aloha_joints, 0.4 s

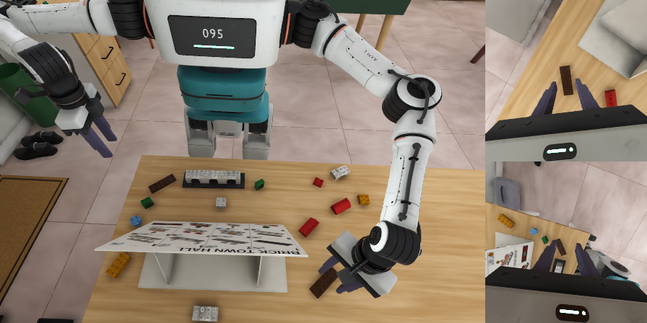R joints 100 77 -93 133 -84 93 -43, 319 -298 217, 0 0 -100, -99 -17 0, 48. L joints 83 43 -101 61 98 -66 -31, 594 344 68, 11 -11 -99, -73 -69 0, 48. Torso joints 359. Base. Camera 697 110 741, -56 -4 -83, -8 100 1
[1.440, 0.758, -1.762, 1.061, 1.707, -1.144, -0.540, 0.37, 1.744, 1.341, -1.628, 2.328, -1.461, 1.623, -0.753, 0.38, 0.359, 0.000, 0.000, 0.000]

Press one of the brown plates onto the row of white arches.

[1.378, 0.730, -1.753, 1.009, 1.700, -1.098, -0.564, 0.37, 1.744, 1.341, -1.628, 2.328, -1.461, 1.623, -0.753, 0.38, 0.359, 0.000, 0.000, 0.000]
